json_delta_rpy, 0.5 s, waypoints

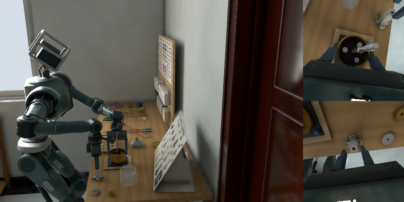R 321 -418 78, 0 0 -100, 7 -100 0, 41. L 423 -268 62, 0 -56 -83, -100 1 0, 83. Base. Camera 440 -1783 805, 11 95 -29, 99 -12 -1

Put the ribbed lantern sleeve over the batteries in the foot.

{"left": {"position": {"x": -0.2, "y": -0.2, "z": -4.8}, "rotation": {"roll": -0.2, "pitch": 0.0, "yaw": 0.0}, "grip": 0.86}, "base": {"forward": -0.2, "left": 0.1, "turn_left": 0.0}}
